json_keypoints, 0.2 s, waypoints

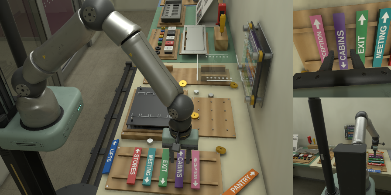R 577 -125 42, 0 0 -100, -100 0 0, 40. Base. Camera 609 -786 786, -15 79 -59, 99 14 -7
{"arm": {"points": [577.4, -125.2, 162.2, 607.1, -125.0, 42.0, 546.6, -124.9, 42.3]}, "base": [0.0, 0.0, 0.000]}

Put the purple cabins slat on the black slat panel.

{"arm": {"points": [577.1, -125.2, 147.2, 607.1, -125.0, 27.1, 546.6, -124.9, 27.2]}, "base": [0.0, 0.1, 0.000]}
